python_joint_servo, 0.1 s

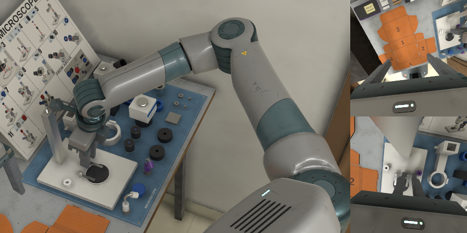R joints 88 47 -104 99 79 -68 43, 658 -288 844, 17 3 -98, 20 -98 0, 22. L joints 98 18 -78 94 -81 104 -102, 589 32 1092, 0 0 -100, 0 -100 0, 128. Torso joints 690. Base. Camera 31 258 1969, 35 -54 -77, -84 -55 0
right.servo_j([1.544, 0.824, -1.812, 1.728, 1.380, -1.186, 0.755])
right.gripper.move(0.022)
left.servo_j([1.710, 0.321, -1.363, 1.643, -1.420, 1.810, -1.787])
left.gripper.move(0.128)
torso.move(0.690)
base.move(0.000, 0.000, 0.000)

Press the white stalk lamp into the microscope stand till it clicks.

right.servo_j([1.575, 0.849, -1.797, 1.776, 1.398, -1.211, 0.734])
left.servo_j([1.709, 0.321, -1.363, 1.645, -1.420, 1.810, -1.786])
